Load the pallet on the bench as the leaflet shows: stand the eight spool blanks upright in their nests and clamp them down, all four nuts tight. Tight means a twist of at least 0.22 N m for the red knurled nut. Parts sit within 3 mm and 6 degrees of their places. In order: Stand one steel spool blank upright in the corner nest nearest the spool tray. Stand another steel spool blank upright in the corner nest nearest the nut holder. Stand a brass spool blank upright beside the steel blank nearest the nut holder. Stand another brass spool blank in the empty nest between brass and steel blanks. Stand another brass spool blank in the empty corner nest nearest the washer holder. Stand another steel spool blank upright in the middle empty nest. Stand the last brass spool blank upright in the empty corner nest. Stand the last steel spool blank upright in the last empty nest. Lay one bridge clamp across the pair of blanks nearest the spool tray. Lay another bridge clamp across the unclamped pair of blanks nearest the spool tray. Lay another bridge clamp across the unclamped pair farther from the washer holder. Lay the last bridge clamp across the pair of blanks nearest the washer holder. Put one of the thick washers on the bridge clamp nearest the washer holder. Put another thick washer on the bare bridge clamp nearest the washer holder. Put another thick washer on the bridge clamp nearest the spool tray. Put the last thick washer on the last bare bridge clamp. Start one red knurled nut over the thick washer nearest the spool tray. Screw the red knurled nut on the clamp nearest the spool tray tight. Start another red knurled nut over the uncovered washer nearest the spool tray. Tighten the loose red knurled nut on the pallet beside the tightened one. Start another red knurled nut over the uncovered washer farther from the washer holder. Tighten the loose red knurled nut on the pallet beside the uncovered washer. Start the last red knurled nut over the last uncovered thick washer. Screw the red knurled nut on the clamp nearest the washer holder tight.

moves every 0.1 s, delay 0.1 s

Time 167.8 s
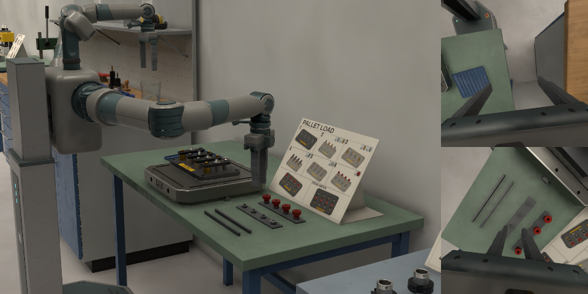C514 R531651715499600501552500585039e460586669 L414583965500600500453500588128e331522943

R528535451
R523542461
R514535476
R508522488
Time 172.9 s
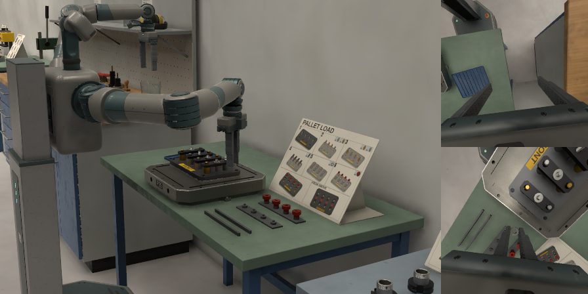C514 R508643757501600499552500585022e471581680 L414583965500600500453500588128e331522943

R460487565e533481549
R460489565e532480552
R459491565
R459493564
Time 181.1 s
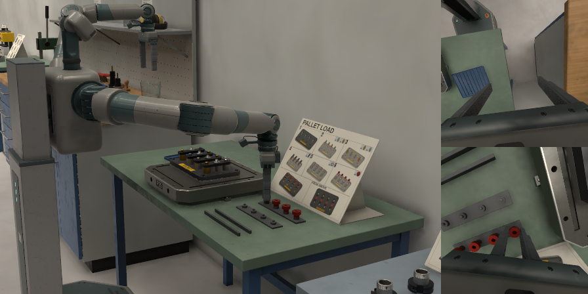C514 R539673749500600500503500600029e479589690 L414583965500600500453500588128e331522943

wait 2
R498486500501498500500
R497473501501495500500
R493458507500488500500
R487451513500483500500
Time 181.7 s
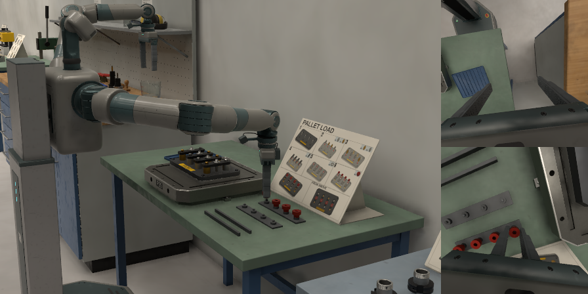C514 R538669749500600500500500600029e479588689 L414583965500600500453500588128e331522943

R479450521500478500500e502481504
R472452528500476500500e504482507
R466458534500475501500
R462463538499475501500
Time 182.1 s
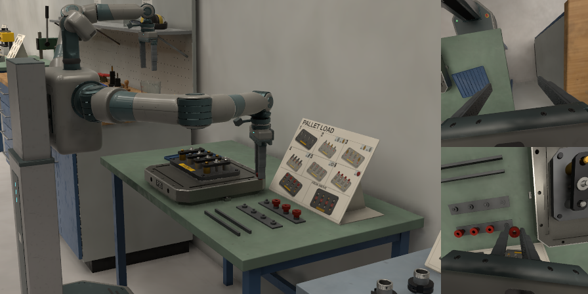C514 R532653757501600500476500597029e479583689 L413583965500600500453500588128e331522943

R459468541500475501500
R457472543500475500500
R456476543500475500500
R456478544500475501500e514486526
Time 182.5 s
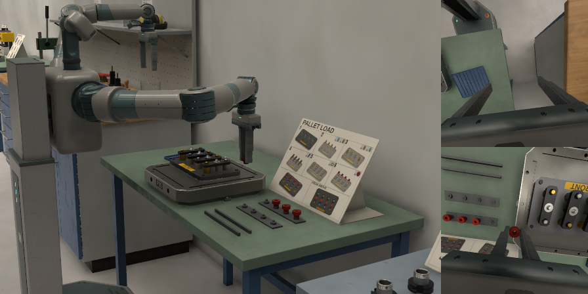C514 R520643770501600500450500587029e481579693 L414583965500600500453500588128e331522943

R455482544500474501500e515487529
R455484545500475501500e516486533
R454486545500475501500e516487534
R454487546501475500500e516487538
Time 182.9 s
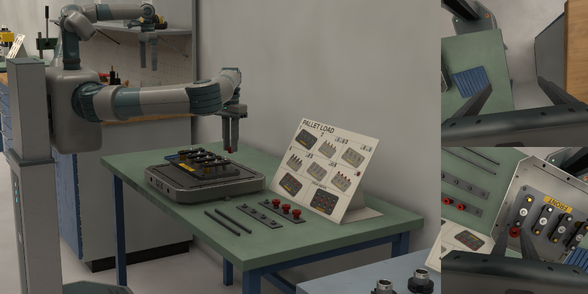C514 R506637785500600499428501569029e486575701 L414583965500600500453500588128e331522943

R454489546501474501500e516488541
R454491546501474500500
R454493546500475501500
R454495546500475500500
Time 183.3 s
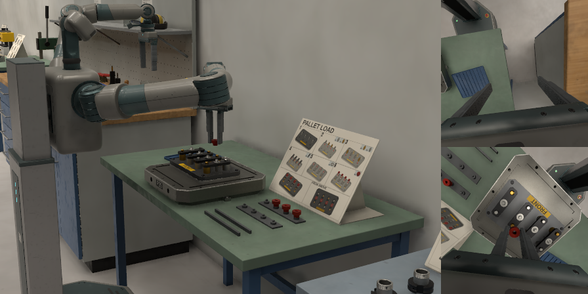C514 R492634800500600500411500546029e491571714 L413583965500600500453500588128e331522943

R454498546500475501500e513491556
R454502545500475501500
R457511542501476501500
R462519537501478500500
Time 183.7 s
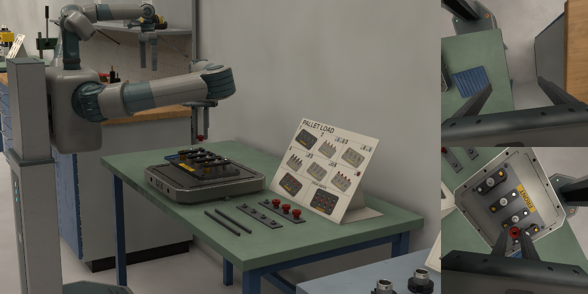C514 R478634816500600499402500520029e496568731 L413583965500600500453500588128e331522943

R474519524501485500500
R486513513
hold
R498502500
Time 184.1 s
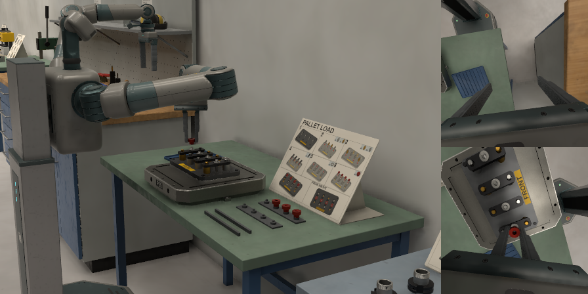C514 R470639824500600500400500504029e498570744 L413583965500600500453500588128e331522943

hold
hold
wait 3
R501499498
hold
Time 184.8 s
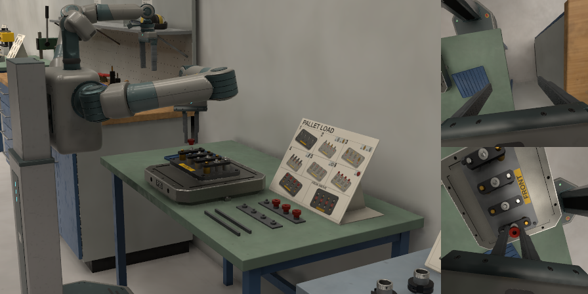C514 R470640824500600500400500503029e498570744 L413583965500600500453500588128e331522943

hold
R500500498
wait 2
R499501498
R500503498
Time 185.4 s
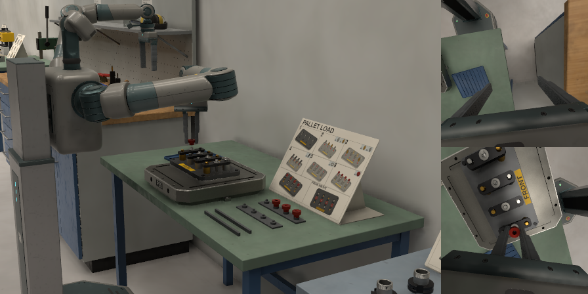C514 R470640824500600500400500503029e498571744 L413583965500600500453500588128e331522943

R500504498
R500505499
R499505499
R499505499500503500500
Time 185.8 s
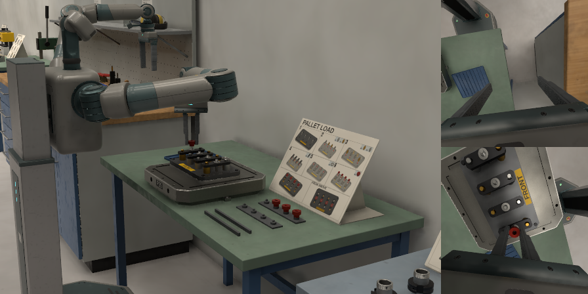C514 R470642824500600500400500503029e499571744 L413583965500600500453500588128e331522943

R499504499500521500500e500498501
R499502499500543500500e500495499
R500500498500559500500
R500500498500567500500
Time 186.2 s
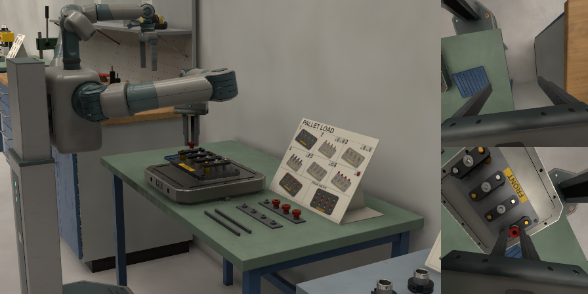C514 R470643824500600500405500530029e499571744 L413583965500600500453500588128e331522943

R500499498500570500500e498491501
R500499498500571500500
R500499498500571500500
R500499498500571500500e498491501
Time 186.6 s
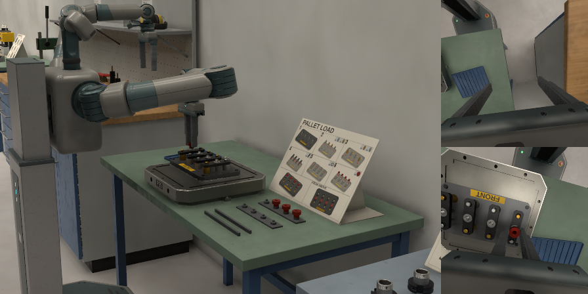C514 R470643824500600500453500588029e498569744 L413583965500600500453500588128e331522943

R500499498500571500500
R501499498500572500500
R501499498500572500500e498491500
R501499497500572500500
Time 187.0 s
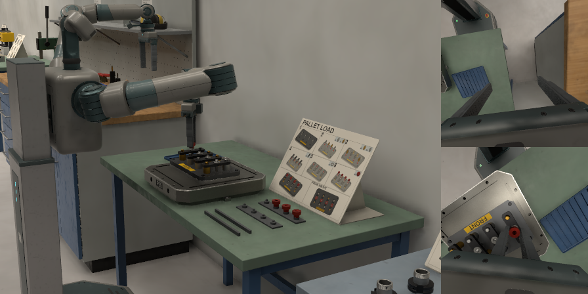C514 R470643824500600500530500596029e498566744 L413583965500600500453500588128e331522943

R501499497500571500500
R500499497500571500500e498490500
R500499497500571500500
R500499497500571500500
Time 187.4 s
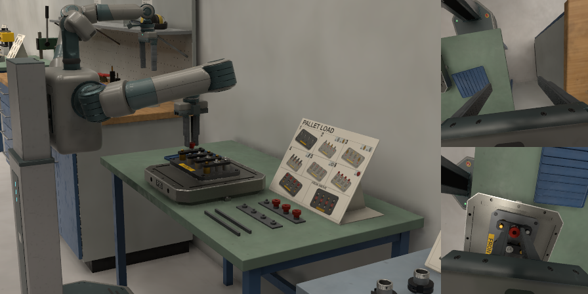C514 R470643824500600500589500546029e497563744 L413583965500600500453500588128e331522943

R500499497500571500500e497489501
R500499497500572500500
R500499497500572500500
R500499497500571500500e497489502
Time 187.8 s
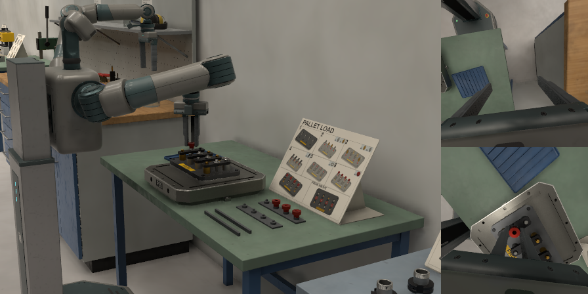C514 R470643824500600501595500469029e496560744 L413583965500600500453500588128e331522943

R500499497500571500500
R499499497500571500500e496487503
R499499497500571501500
R499499497500571501500
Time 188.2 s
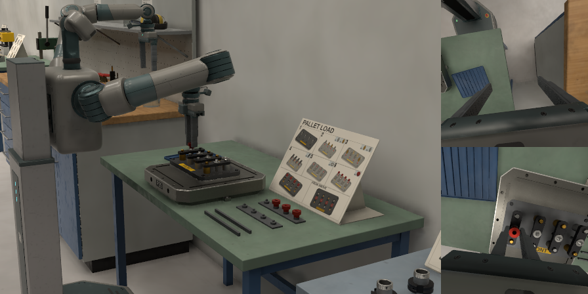C514 R470643824500600500545500411029e495556745 L413583965500600500453500588128e331522943

R499499497500571501500e496488502
R499499497500572501500
R499499497500572500500
R499499497500568500500e495487503
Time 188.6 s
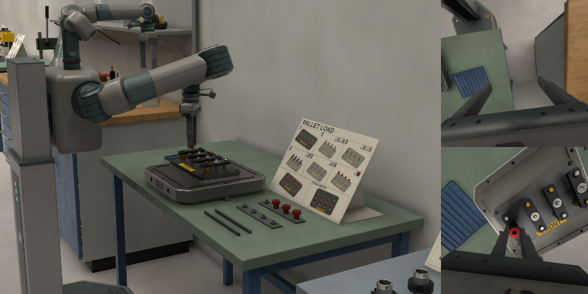C514 R470643824500600500467500405029e494552745 L413583965500600500453500588128e331522943

R499497498500549500500
R499495498500528500500
R499494498
hold
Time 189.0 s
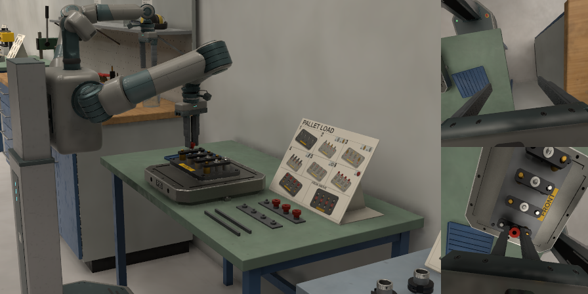C514 R470643824500600500425500434029e492549746 L413583965500600500453500588128e331522943

hold
hold
hold
R499497498500499500510
R499499498500496500500
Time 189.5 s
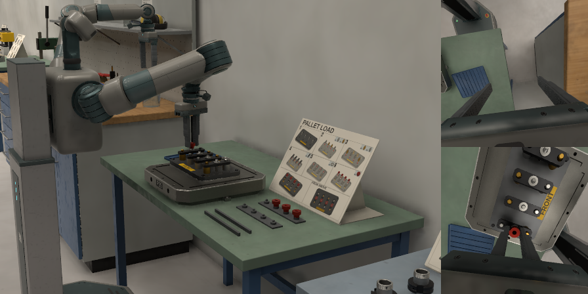C514 R470643824500600500423500436029e492549746 L413583965500600500453500588128e331522943

R499499498500477500500
R499501498500455500500
R500501499500438500500e505514499
R500501499500430500500
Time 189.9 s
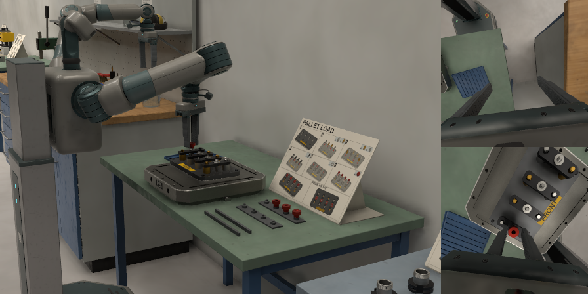C514 R470643824500600500445500416039e493550746 L413583965500600500453500588128e331522943

R500500499500427500500
R499499499500427500500e504512500
R500499499500426500500
R500499499500426500500
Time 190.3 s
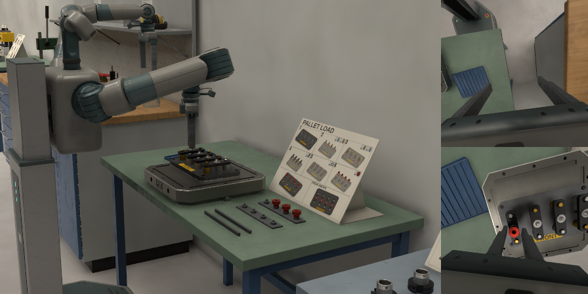C514 R470643824500600500522500402039e494554745 L413583965500600500453500588128e331522943

R500500499500426500500e504513499
R500499499500426500500
R499499499501426500500
R499499499501426500500e503511498
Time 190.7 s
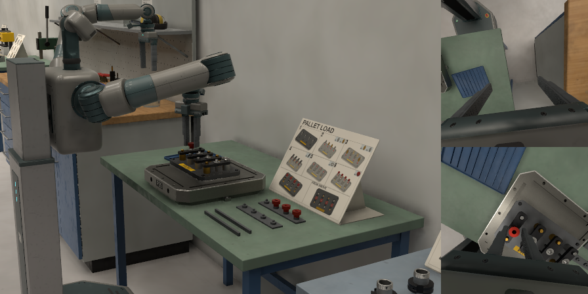C514 R470643824500600500587500450039e496558745 L413583965500600500453500588128e331522943

R499500499500426500500
R499500498500427500500
R499499498500427500500e503512499
R500499499500426500500
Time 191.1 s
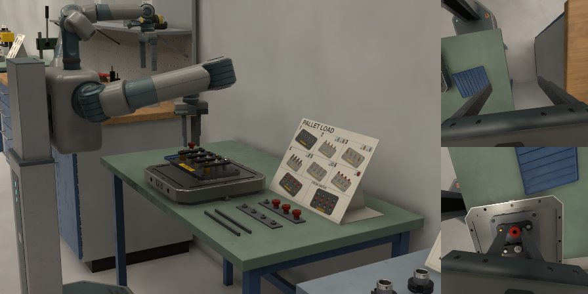C514 R470643824500600500596500529039e497562744 L413583965500600500453500588128e331522943

R500499499500426500500e502509501
R500499499500426500500
R499500499500426500500
R499500499500426500500e502509501
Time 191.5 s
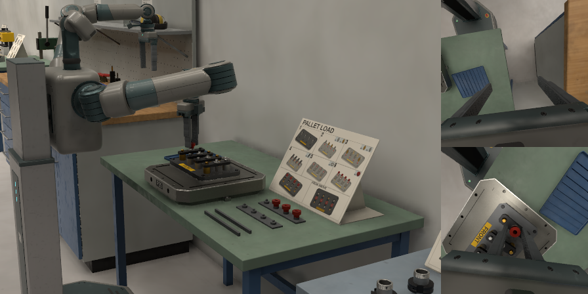C514 R470643824500600500544500590039e497565744 L413583965500600500453500588128e331522943

R500499499500426500500
R500499499500426500500
R499499499500426500500e502509500
R499500498500426500500
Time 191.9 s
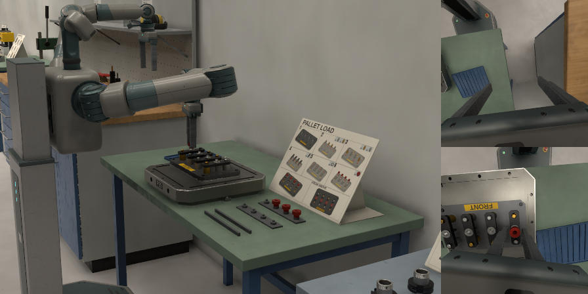C514 R470643824500600500463500593039e498568744 L413583965500600500453500588128e331522943

R499500498500426500500
R499499499500427500500e502508500
R500499499500427500500
R500499499500434499461
